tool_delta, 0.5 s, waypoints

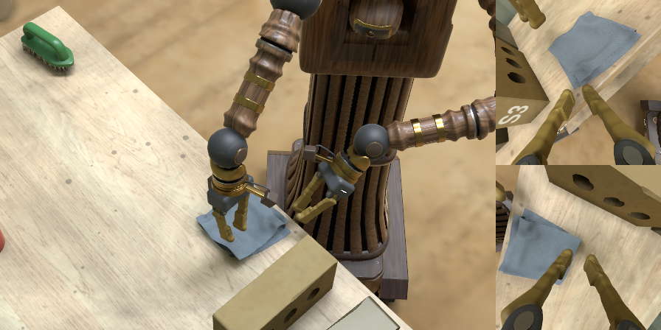R -21 1320 784, 4 97 -22, -64 -14 -75, 21. L 121 1376 859, -64 69 -35, -24 26 94, 15. Camera 1422, 0 82 58, 100 -1 0

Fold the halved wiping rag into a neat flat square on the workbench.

R509491505511509510500 L501506506512508570503
